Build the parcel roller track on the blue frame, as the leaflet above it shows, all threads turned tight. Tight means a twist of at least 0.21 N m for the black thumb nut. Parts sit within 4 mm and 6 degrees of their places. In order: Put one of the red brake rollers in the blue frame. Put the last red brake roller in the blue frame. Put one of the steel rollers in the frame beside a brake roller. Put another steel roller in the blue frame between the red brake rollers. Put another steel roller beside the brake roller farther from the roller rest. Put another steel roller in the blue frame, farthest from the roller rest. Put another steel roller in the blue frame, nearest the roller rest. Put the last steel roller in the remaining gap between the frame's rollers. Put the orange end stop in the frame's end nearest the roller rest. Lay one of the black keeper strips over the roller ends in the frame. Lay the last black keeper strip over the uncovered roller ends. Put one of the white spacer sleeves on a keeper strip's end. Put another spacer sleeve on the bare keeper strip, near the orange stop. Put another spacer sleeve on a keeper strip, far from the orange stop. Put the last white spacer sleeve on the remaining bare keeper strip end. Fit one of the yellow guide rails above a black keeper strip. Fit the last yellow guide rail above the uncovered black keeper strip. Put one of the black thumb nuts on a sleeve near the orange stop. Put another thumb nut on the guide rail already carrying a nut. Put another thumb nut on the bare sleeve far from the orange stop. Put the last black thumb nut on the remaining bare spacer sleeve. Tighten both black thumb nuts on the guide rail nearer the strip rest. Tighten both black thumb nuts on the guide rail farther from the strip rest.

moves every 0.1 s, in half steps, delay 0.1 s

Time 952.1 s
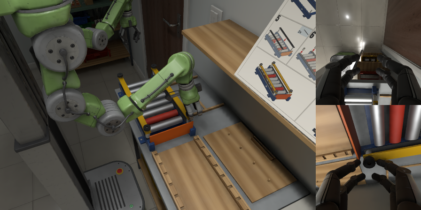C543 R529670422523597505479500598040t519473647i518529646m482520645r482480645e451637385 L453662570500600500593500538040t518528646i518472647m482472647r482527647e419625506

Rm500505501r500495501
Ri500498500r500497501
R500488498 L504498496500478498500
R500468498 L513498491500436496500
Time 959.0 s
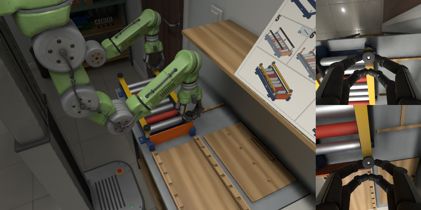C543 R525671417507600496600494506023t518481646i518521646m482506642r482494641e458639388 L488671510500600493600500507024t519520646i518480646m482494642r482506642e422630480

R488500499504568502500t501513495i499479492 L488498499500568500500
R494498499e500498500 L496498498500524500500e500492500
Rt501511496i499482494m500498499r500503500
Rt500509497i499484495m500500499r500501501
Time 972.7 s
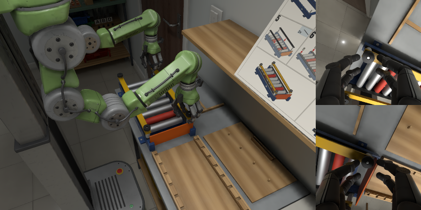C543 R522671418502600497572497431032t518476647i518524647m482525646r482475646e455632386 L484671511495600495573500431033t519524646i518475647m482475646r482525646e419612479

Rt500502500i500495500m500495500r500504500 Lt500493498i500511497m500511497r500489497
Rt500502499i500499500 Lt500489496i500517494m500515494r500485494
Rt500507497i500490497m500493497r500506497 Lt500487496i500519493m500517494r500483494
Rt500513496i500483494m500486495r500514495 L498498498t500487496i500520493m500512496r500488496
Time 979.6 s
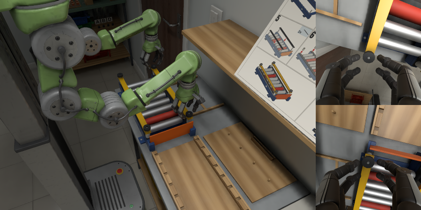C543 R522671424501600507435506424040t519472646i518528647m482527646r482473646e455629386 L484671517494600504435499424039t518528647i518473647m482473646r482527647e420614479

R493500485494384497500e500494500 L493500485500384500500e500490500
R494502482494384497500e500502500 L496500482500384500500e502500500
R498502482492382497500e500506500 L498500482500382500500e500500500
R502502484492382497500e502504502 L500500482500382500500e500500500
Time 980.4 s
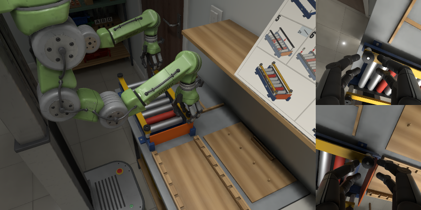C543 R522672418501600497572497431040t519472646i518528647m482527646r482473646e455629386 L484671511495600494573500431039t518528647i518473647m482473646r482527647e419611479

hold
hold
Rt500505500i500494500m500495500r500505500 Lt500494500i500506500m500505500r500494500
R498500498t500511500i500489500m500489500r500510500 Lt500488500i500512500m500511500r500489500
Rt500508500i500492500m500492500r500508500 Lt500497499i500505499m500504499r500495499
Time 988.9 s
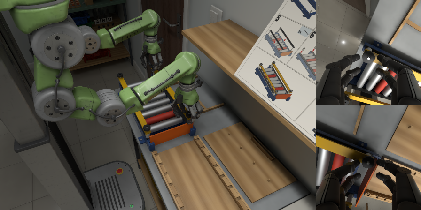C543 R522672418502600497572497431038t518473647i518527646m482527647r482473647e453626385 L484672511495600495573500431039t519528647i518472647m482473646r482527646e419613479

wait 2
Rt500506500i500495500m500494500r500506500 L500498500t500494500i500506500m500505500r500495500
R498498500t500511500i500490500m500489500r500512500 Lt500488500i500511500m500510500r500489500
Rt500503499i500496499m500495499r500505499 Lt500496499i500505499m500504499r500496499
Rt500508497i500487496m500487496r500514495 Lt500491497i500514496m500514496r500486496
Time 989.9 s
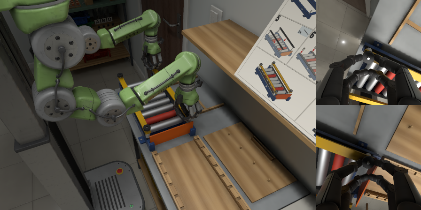C543 R522672418502600497572497431023t518481646i518520646m482506641r482495641e453626385 L484672511495600495573500431023t519519646i518480646m482494640r482506640e419613479

R496498502502524500500 L496498502500524500500
R493498507504566502500t500514495i500478492m500494498r500506498 L493498507500568500500
R493498511506596503500t500508498i500486496m500501501r500499501 L491498511500598498500
R495498514506606503500t500510497i500485495m500499500r500501500 L493498515500606498500
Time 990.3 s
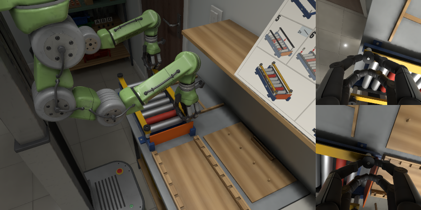C543 R521672420500600499546499411024t518481646i518520646m482506642r482494642e454627386 L484672512493600496546500411023t519519646i518480646m482494641r482505641e419614479

R495498514506608501500t500513495i500482494m500496498r500504498e506506503 L497498514500606500500e504524502
R499500514508606501500t500515494i500480493m500493497r500506497 L499498514500606500500
R503498514508606503500t500516494i500478492m500492496r500508496 L503498514500606500500
R505498514508608503500t500518493i500476491m500490495r500510495 L505498514500608500500
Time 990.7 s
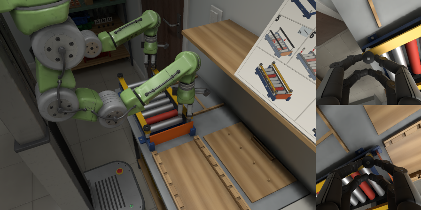C543 R521672423500600505468504405024t518480647i518520646m482506642r482494642e455630386 L483672516493600502468499405023t519519646i518481646m482494641r482505641e420619479

R509498511506608503500t501519492i500475489m500489494r500511494 L509498511500608500500
R511498509506606503500i500475490 L511498509500606498500
R513498507506606501500t500518492i500476490m500490495r500510495 L513498507500606498500
R512498503506606501500 L514498505500608500500
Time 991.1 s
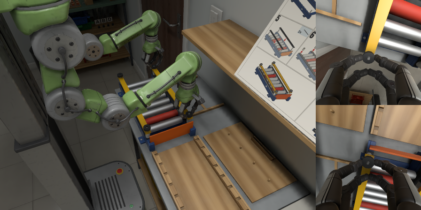C543 R523672426503600509409506458023t519480647i518519646m482506642r482495642e456634387 L486672518497600506409500458022t519519646i518481646m482494641r482505641e420623479

R514498499508606501500 L514498501502606500500
R514498497508608501500 L514498497500606500500
R513498493506608501500 L514498495500608500500
R511498491506606503500 L513498493500608498500
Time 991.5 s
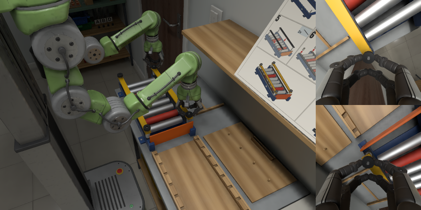C543 R527672426509599509407505537023t518480647i518519646m482506642r482495642e457637387 L489672519502600507407499537023t519519646i518481646m482494641r482505641e421627480

R509498489506606503500t501514494i500483494m500496498r500504498 L511498489500606498500
R507498485506608501500t501509497i499489497m500502501r500498501 L509498487500606500500
R504498484506608501500t501512496i499486496m500499500r500501500 L507498485500608500500
R501498484508608503500t501515495i499481494m500495498r500505498 L502498484500608500500
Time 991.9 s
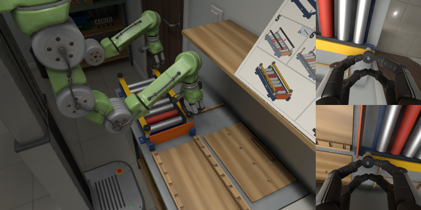C543 R529672423513599505463500593024t518480647i518520646m482507642r482493642e457638387 L492672516506600503462500592023t520519646i518480646m482494641r482505641e421629480

R499498488506584501500t500515494i499478492m500491496r500509496 L501498486500584500500
R499500494502540502500t500513495i499482493m500495498r500505498 L503496492500542498500
Rt501514494i499481492m500494497r500506497 Le509514505
Ri499480492m500493497r500507497
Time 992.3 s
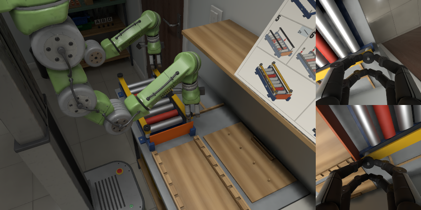C543 R529672421513599502510497599022t517481646i518519646m482506642r482494642e457639387 L492672514507600500510500600022t520519646i518481646m482494641r482505641e421630480

Rt501516494i499479491m500492496r500508496 Lt498481492i501529487m500513494r500488494
Ri499478491m500491496r500509496 Li501528487
Rt501508497i499489496m500496498r500504498 Lt499490497i501515495m500507497r500494497
Rt501500500i500500501m500500501r500499500 Lt501500500i500501500m500500499r500499500
Rt500499500i500501500m500501500 Lt501501500i500499500m500499500r500501500
Rt500499500i500501500m500502500r500498500 Lt500501500i500499500m500499500r500501500
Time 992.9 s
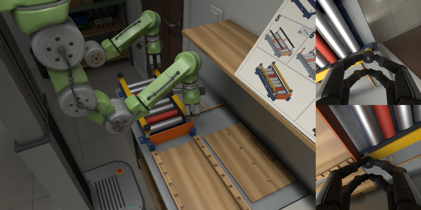C543 R529672421513599502509497600025t518480647i518520647m482507643r482493642e457639387 L492672514508600500510500600025t520520647i518480647m482493642r482506642e422631480

Rt500498500i500502500m500502500r500498500 Lt500501500i500499500m500498500r500502500
Rt500497500i500502500m500503500r500497500 Lt500502500i500498500m500498500r500502500
Rt500492499i500508499m500514502r500486502 Lt500509499i500491499m500486502r500515502
Rt501491500i500509500m500518503r500481503 Lt499510500i500491500m500482504r500519504
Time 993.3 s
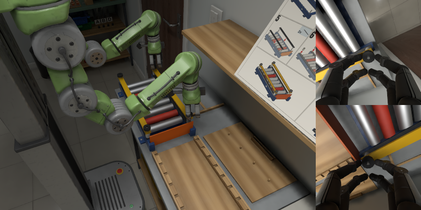C543 R529672421513599502510497599033t518475647i518524647m482512643r482488643e457639387 L492672514507600500510500600032t520524646i518476647m482488642r482511643e422631480

Rt501495500i500507500m500517503r500483503 Lt499506500m500483504r500517504
Ri500503500 Lm500489502r500511502
Rm500506501r500495501 Li500499500m500494501r500506501
Rr500497501
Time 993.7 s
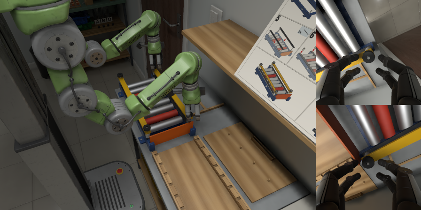C543 R529672421513599502510497599045t518470647i518530647m482529646r482472646e457639387 L492672514507600500510500600045t519530646i518469647m482471646r482528646e422631480

hold
Lr500501500
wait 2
R498498502498474498500t500506500i500495500m500495500r500506500e502498500 L498500500500496500500t500495500i500506500m500505500r500494500e504506504
R499498506498454498500t500511500i500489500m500489500r500511500 L498498502500492500500t500489500i500511500m500511500r500489500
R498498504498466498500t500512500i500488500m500488500r500512500 L498498500500494500500t500489500i500512500m500512500r500488500
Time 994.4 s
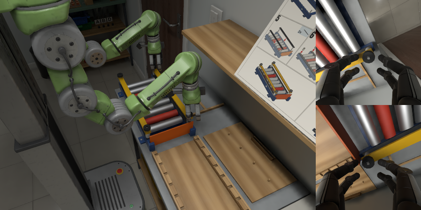C543 R529672422514599502502497600042t519471647i518530647m482529646r482471647e457638387 L492672514507600500508500600043t519529646i518470647m482471646r482529647e422631480

Rt500501500i500498500m500499500r500502500 Lt500498500i500502500m500501500r500498500
R498498500500498500500t500508497i500489496m500489496r500511496 Lt500493497i500512496m500511496r500488496
Rt500519492i500474488m500475489r500525488 Lt500482492i500527487m500525488r500474488
Rt500530485i500461478m500462479r500538478 Lt500471486i500541477m500539478r500462478
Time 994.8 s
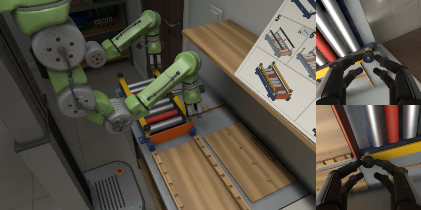C543 R529672422513599503486498599024t519480646i518520646m482516645r482485645e457638387 L492672514507600500506500600024t519520646i518480646m482484644r482515645e422631480

R498498498500504500500t500530485i500461478r500530482 L498498500500502500500t500471486i500540477m500529483r500471482
R498498496502522500500m500477487r500523487 L498498496500520500500i500540477m500524486r500476486
R499496494504540502500t500527487i500463481m500479488r500521489 L497498494500540500500i500539478m500523487r500477486
R497498492504548502500t500526488i500465483m500480490r500519490 L495498492500550500500t499473487i500538479m500522488r500478487
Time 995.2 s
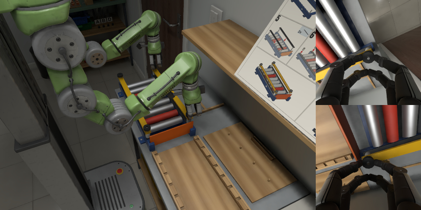C543 R529672422514599503498498600021t518482646i518519645m482506641r482496640e457639387 L492672514507600499516500599021t519518645i518481645m482495640r482505641e422632480

R497498492504552502500t501524489i500467484m500482490r500518490 L495498492500552500500t499474488i500537480m500521488r500479487
R497498492502552502500t501523490i500468485m500483491r500516491 L495498492500552500500t499475488i500536481m500520488r500480488
R497498492502552502500t501522491i500470486m500485492r500515492 L493498493500550500500t499476489i500535482m500519489r500481489
R495498492504552502500t501520491i500471487m500486493r500513493 L493498493500552500500t498477490i500535483m500518490r500481490
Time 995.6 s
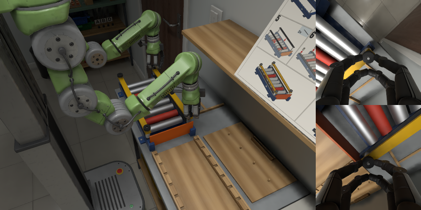C543 R529672420513599500534496594022t517482646i518519646m482506641r482495641e458639388 L491672512506600496552500586021t520518645i518481646m482495641r482505641e422632480

R495498494504548500500t501520492i500472488m500487494r500512494 L493498495500548500500i500534483r500482490
R496498496502532500500t502519492i499473488m500488494r500511494 L496498496500530500500t498477490m500517491
Ri499474489m500489494r500510495 L498498498500512500500t498478490i501533484m500516491r500483491
Rt502518492i499475489m500490495 Li501532484r500484491
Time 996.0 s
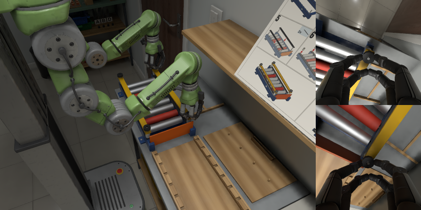C543 R529672419512599498558494581022t517481646i518520646m482506642r482495641e457639388 L490672511505600495572500569022t520519646i518480646m482495641r482505641e422632480

Rt502518493i499476490r500509496 Lt498479491i501532485m500515492
R498498498500504500500i499476490m500491496 L500498498500506500500i501531485r500485492
R498500498502518500500t502517493i499477490r500508496 L498498496500518500500i501531485
R496500496502532502500i498477491m500492496 L496498496500532500500i501531485m500514492
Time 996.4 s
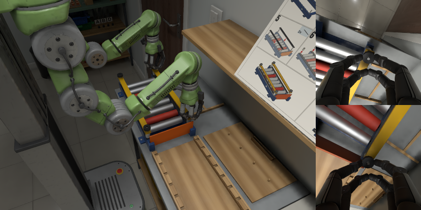C543 R529672419512599498560494580023t517481647i518520646m482506642r482495642e457639388 L490672511504600495574500567022t520519646i518480646m482495641r482505641e422632480

R493498495504538502500i498478491 L497498494500538498500t498480491i501530486m500514493
R495500494504538500500i498478491 L499498490500536498500i502529487r500486493
R498500496502526500500i498477491 L499498490500524500500t499482492i502528487m500513493r500487493
R501498494i498478491 Li502527488m500512494
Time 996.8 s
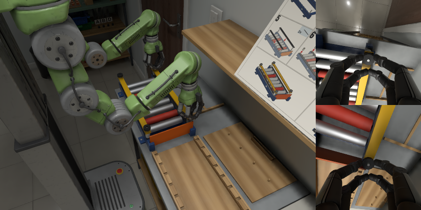C543 R527672419511599497578493563022t518481646i518519646m482506642r482495642e457640388 L489672512504600494588500548020t520518646i518482646m482495641r482505642e422633480

Ri498478491 Lt498483493i502525489r500488494
Ri498478491 Li502525489m500511495r500489494
Rt500513495i498483494m500494497r500506497 Lt499487495i502519492m500508496r500491496
Rt500504499i499494498m500498499r500502499 Lt500496499i501507498m500503499r500497499
Rt500499500i500501500m500501500r500499500 Lt500501500i500499500m500499500r500501500
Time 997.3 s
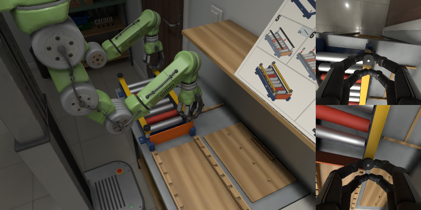C543 R527672419511599497579493561023t518481646i518519646m482507642r482495642e457639388 L489672512503600494589500546021t520518646i518482646m482494642r482506642e422633480

Rt500499500i500501500m500501500r500499500 Lt500501500i500499500
Rt500498500i500501500m500502500r500498500 Lt499501500i500499500m500499500r500501500
Rt500498500i500501500m500502500r500498500 Lt499501500i500499500m500498500r500502500
Rt500495499i500505499m500508501r500492501 Lt499505500i500496500m500492501r500508501
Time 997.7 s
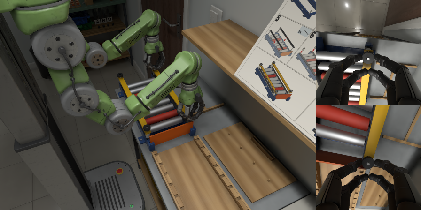C543 R528672418511599497579493561029t518478647i518522647m482509642r482492642e458639388 L490672511503600494589500545027t520521646i518478646m482492642r482508642e422633480

Rt500492500i500508500m500514503r500485503 Lt499509500i500493500m500485503r500515503
Rt500495500i500505500m500514503r500484503 Lt499506500i500493500m500485503r500515503
Rt500499501i500501501m500511503r500488503 Lt499502500i500497500m500489503r500512503
Rt500501500i500499500r500493502 L498498500m500493502
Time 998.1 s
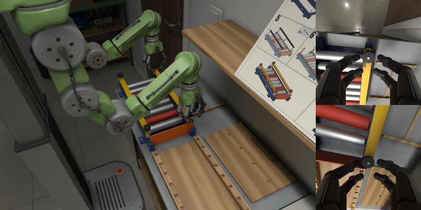C543 R528672418511599497579493561040t518472647i518528647m482523646r482477645e458639388 L489672511503600494589500545041t519528646i518472647m482477645r482523645e422633480

R498490498m500504501 L498490498i500501500r500504501
R498482498500498500500 L498482498
R496474498500494500500r500499500 L496476496500494500500
R492472501500488500500e504492502 L495472494500486500500e496474498
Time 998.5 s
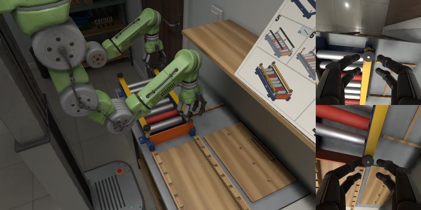C543 R528668418511599497578493563038t518473647i518527646m482527647r482473647e458638388 L489669510503600494588500547040t518528646i518472647m482473647r482527646e422631480

R488478501500480500500e502498502 L491478493500480500500e489472495
R488486499500474500500 L489486491500476500500e487480493
R488492499500478500500 L491492491500480500500
R492494499500486500500 L495494494500486500500
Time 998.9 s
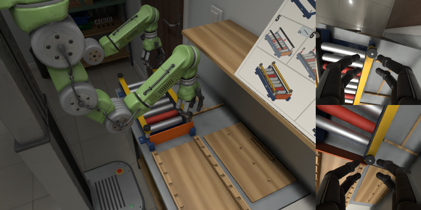C543 R525665418512599499567493574038t518473647i518527646m482527647r482473646e457637387 L488665509504600495580500560039t518528646i518472647m482473647r482527646e420627479

L498498498500492500500
hold
L498498498
hold
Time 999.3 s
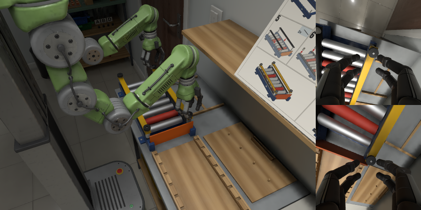C543 R525665418511599499565493576038t518473647i518527646m482527647r482473646e457637387 L488665509504600495578500563039t518528646i518472647m482473647r482527646e419626479

hold
B492504500
B478512500
B466518499
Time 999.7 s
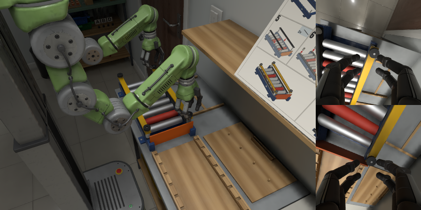C543 R522666419511599499565494576038t518473647i518527646m482527647r482473646e452637388 L485665509504600495578501563039t518528646i518472647m482473647r482527646e415626479

B462520499
B467518500
B479511500
hold
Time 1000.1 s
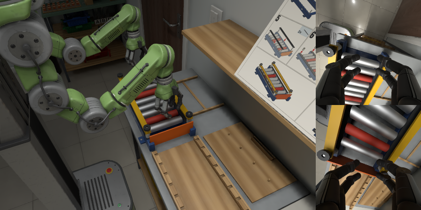C543 R502663421513599499565492576038t518473647i518527646m482527647r482473646e436637389 L464664511506600494578499563039t518528646i518472647m482473647r482527646e399626480

hold
L524506496
hold
hold
